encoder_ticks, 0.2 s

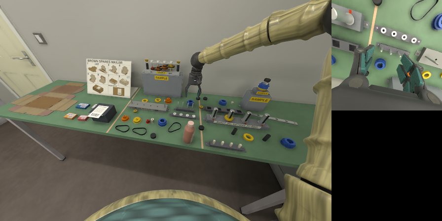R joints 137 25 28 94 -44 -61 45, 799 -228 1031, 0 -1 -100, 24 97 -1, 70. Torso joints 597. Base. Camera 135 -5 1454, 76 -4 -65, -5 -100 0
3612,2336,2367,3114,1552,1355,2562,70,597,0,0,2048

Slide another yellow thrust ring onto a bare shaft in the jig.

3580,2288,2396,3067,1573,1351,2576,70,597,0,0,2048
